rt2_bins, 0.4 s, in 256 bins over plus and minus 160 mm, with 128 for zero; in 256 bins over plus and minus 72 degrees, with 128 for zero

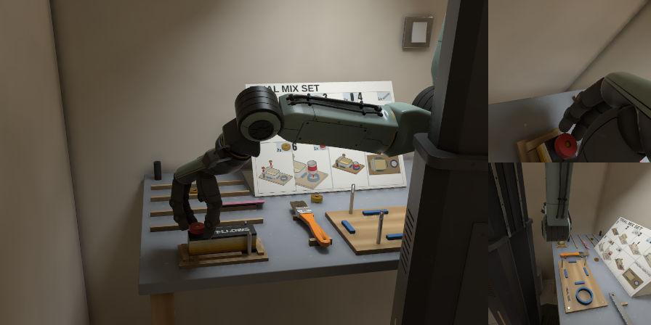R -5 483 73, -2 1 -100, 55 83 0, 36, tips 20 28 149, 31 83 150, 8 83 150, -13 50 70. Base. Camera -764 297 472, 93 12 -33, 13 -99 1

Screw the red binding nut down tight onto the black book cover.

0 129 127 128 128 128 173 172 128 129 128 128 126 128 128 127 128 128 127 133 128 128 128
